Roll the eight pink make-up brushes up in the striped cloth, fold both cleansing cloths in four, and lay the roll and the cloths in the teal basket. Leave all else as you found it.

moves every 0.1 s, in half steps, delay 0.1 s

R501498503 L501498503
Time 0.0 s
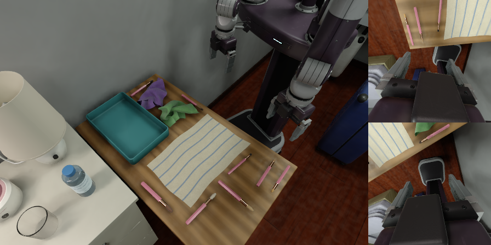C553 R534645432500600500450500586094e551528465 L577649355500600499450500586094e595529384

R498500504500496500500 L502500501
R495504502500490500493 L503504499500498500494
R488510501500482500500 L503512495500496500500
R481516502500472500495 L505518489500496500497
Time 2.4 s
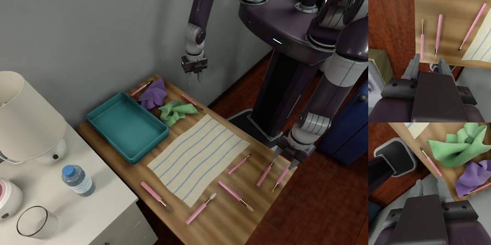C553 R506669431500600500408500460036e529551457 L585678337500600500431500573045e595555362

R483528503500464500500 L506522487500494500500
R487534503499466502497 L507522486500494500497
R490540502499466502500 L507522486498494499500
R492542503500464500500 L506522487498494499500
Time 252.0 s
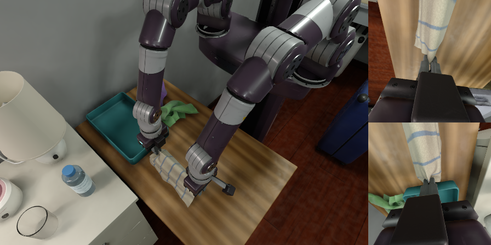C553 R471677351501600502430502428004e489561383 L510679314502600502571497571009e543567342

R507486508509498491500 L510484512509498491500
R509486509510498489500 L512484513510498489500
R508484511511498488500 L512484513512498490500
R508484511511498488500 L510484512511496492500
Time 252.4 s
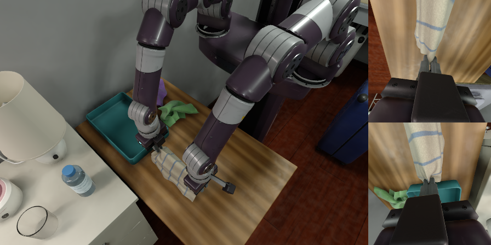C553 R473675353508599509432512428004e488561383 L512676316509599509569488571009e543566341

R507484508510498489500 L510484512511496492500
R507488508508498493500 L509486509508498493500
R506492505506500496500 L508490506505500494500
R503494504504500497500
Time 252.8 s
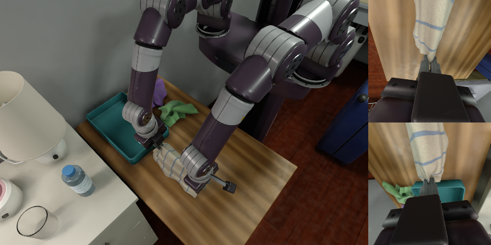C553 R474672354514598515433521428004e488562383 L514673318514598515567479572009e542566340

hold
L501498503
hold
hold
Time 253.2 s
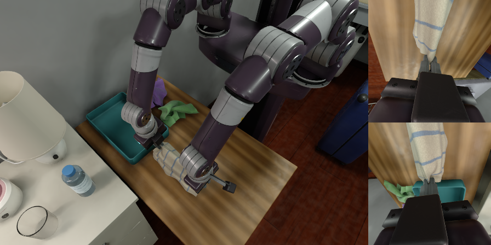C553 R474672354515598515434521428004e488562383 L514673318514598515567479572009e542566340

hold
hold
hold
hold
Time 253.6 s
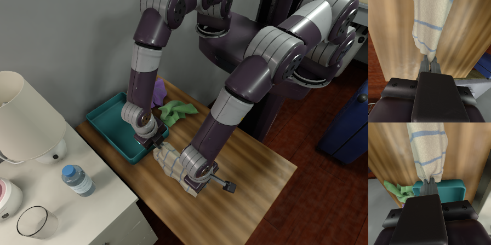C553 R474672354514598515434521428004e488562383 L514673318514598515567479571009e542566340

hold
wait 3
R500502500 L498502499
R497508496 L496506498
R494514495 L492510494
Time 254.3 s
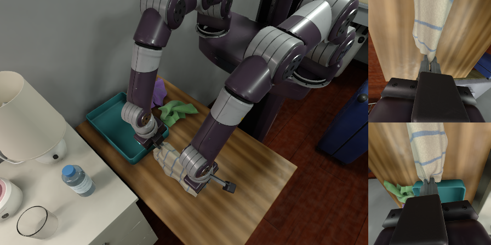C553 R474673354515598516434521428004e488563382 L514674318514598515567479571009e542567340

R489516490 L488514489500498500500
R488516487499500502500 L487516487
R487514487 L487514487e488524487
R486510484 L486512484499500502500e487520487
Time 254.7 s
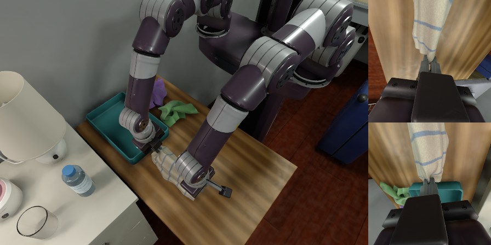C553 R471676351514598516434521428004e486568381 L511677315515598516566479572009e540572338

R486510484 L486510484e488518487
R484510483497500501500 L484508483498500504500e488518487
R482508482496500503500 L482508482
R482508482496500504500 L482508482496500504500
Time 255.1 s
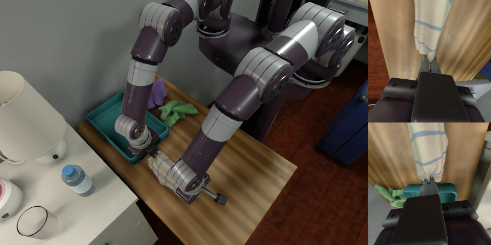C553 R467679347513598514433520428004e485574380 L507680311513598515566480572009e538576335

R484510483493500505500 L482508482493500505500
R484508483492500507500 L482506482492500507500
R482508482492500507500 L484508483492500507500
R483508480492500507500 L482508482492500507500
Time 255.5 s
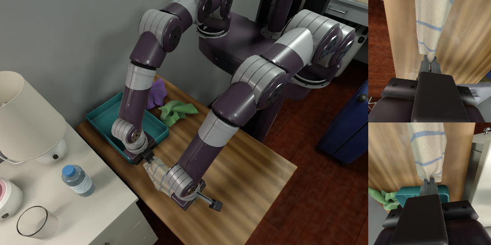C553 R464681343510599510433514427004e484577380 L503682307510599511567485573009e537579335

R483510480492500507500 L482510482492500507500
R484512483492500507500 L482510482491500509500
R484510483492498507500 L484510483494500508500
R488508487495498506500 L488508487495500506500
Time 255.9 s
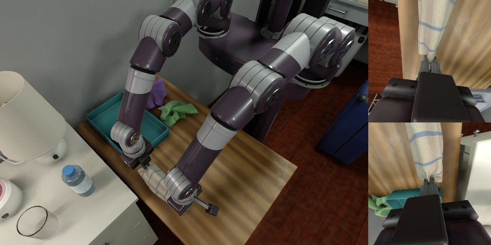C553 R460684338505600505432507427004e484580380 L499685303505600505567493573009e537582335

R492506494496500504500 L493506492496500504500
L497502496
R500498500
hold
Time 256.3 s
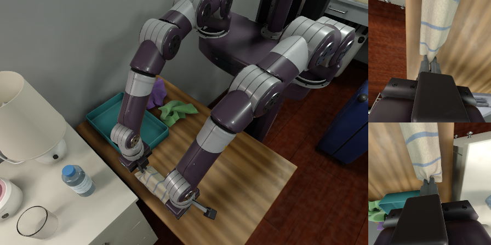C553 R458685337502600502432503427004e484581380 L498686301503600503568496574009e537584334

hold
hold
R499508502496500503500 L500508500496500503500
R498516499496500504500 L500518500493500505500
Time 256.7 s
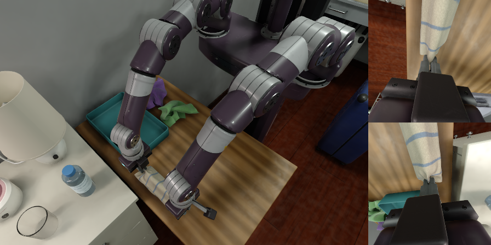C553 R458685337502600502432503427004e484582380 L498686301502600503568497574009e537584334

R500510500496500503500 L502514501
hold
R501498503
hold
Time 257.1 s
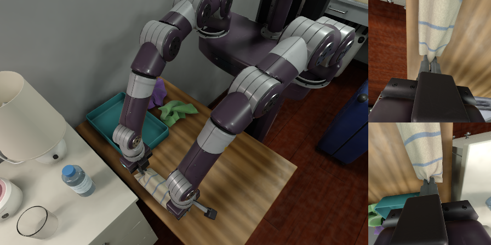C553 R458688336500600500432500427004e484583380 L497689300500600500568500574009e537585335

R501498503499500502520 L501498503500500500519
hold
R502498501500500500500
R502498501
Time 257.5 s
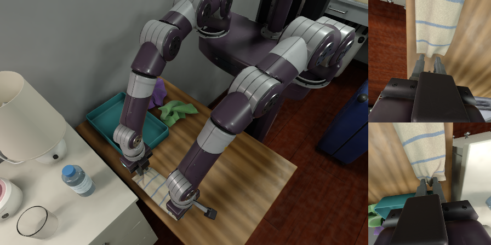C553 R458688336500600500432500427024e484582380 L497689300500600500568500574028e537585335

hold
hold
hold
hold
R501488503 L503488499
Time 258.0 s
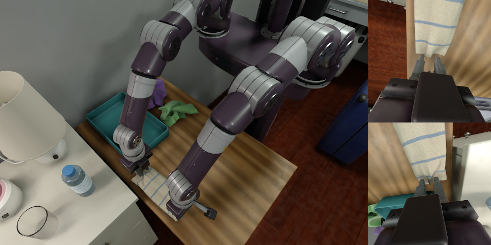C553 R458688336500600500432500427024e484583380 L497689300500600500568500574028e537585335

R497478505500500500506 L505476498499502502503
R496462507 L508462497
R500452513500500500507 L512452499500500500507
R504446518 L517448506
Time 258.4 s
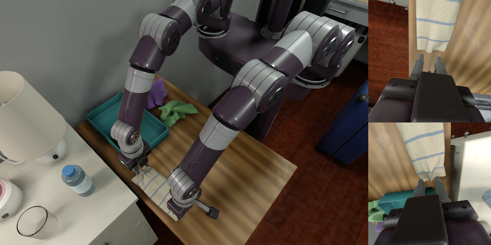C553 R457680338500600500432500427037e484575381 L499681300499600500568501573037e538578335

R510450521500500500503 L521450511500500500503
R509460518 L519460512
R507474513 L513474509
R504488506 L506486505
